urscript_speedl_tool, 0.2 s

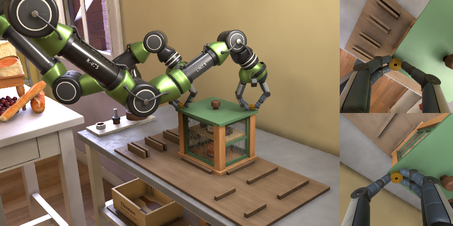R 248 470 1336, -1 99 14, -100 -1 4, 19, tips 0 -20 144, 12 16 146, -12 16 146. L 15 470 1394, 5 99 13, 92 1 -39, 19, tips 0 18 144, 12 -18 146, -12 -17 146. Base. Camera 688, -2 34 94, 100 6 0

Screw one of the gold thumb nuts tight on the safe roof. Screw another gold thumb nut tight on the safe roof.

speedl(in_tool([0.001, 0.005, 0.000, 0.29, 0.01, 2.15]), a=5) # right
rq_move(247) # right
set_thumb([0.000, 0.000, 0.000]) # right
set_index([0.000, 0.000, 0.000]) # right
set_middle([0.000, 0.000, 0.000]) # right
speedl(in_tool([-0.001, -0.004, 0.000, -0.29, 0.01, 2.08]), a=5) # left
rq_move(247) # left
set_thumb([0.000, 0.005, 0.004]) # left
set_index([0.000, 0.000, 0.000]) # left
set_middle([0.000, -0.005, 0.004]) # left
set_base([0.000, 0.000, 0.00])
